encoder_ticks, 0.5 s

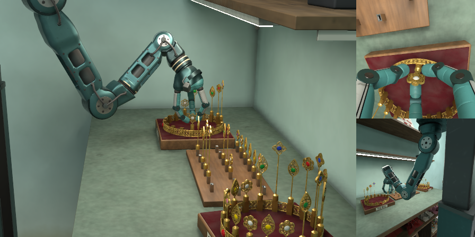R joints -22 19 116 -37 -101 -136, 498 92 102, 14 2 -99, -77 62 -10, 22, tips 0 -20 152, 17 10 152, -17 10 152. Torso joints 679. Base. Camera 305 -1393 534, 10 95 -28, 100 -9 1
1801,2268,3365,1631,896,500,22,0,-20,152,17,10,152,-17,10,152,679,0,0,2048

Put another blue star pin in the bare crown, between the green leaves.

1799,2305,3390,1615,843,466,20,0,-18,153,17,10,153,-16,9,153,679,0,0,2048
